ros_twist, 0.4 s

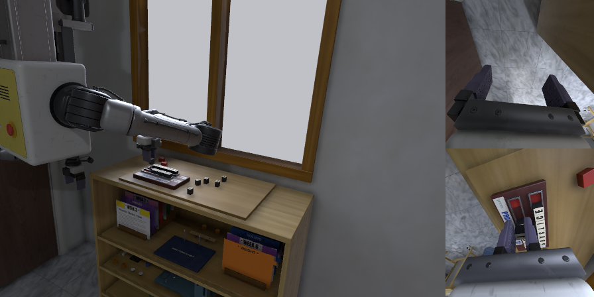R 401 -53 900, 0 0 -100, 100 6 0, 19. L 278 353 694, 0 0 -100, 0 -100 0, 94. Base. Camera -394 -975 1326, 79 54 -29, 58 -81 6

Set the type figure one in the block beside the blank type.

right_twist: {linear: {x: -0.010, y: 0.008, z: -0.066}, angular: {x: 0.00, y: 0.00, z: 0.15}}
right_gripper: {position: 0.000}
left_twist: {linear: {x: 0.000, y: 0.000, z: 0.000}, angular: {x: 0.00, y: 0.00, z: 0.00}}
left_gripper: {position: 0.094}
cmd_vel: {linear: {x: 0.000, y: 0.000}, angular: {z: 0.000}}
